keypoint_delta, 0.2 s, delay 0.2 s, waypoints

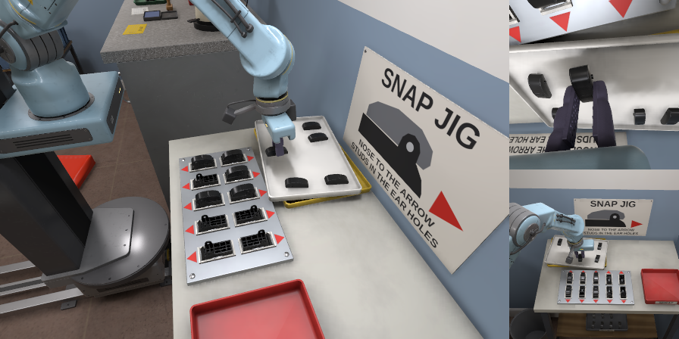R 41 378 491, 11 99 -8, -20 10 97, 16. Camera 442, -1 68 74, 100 2 0

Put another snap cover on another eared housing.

R400501467497501515503499484
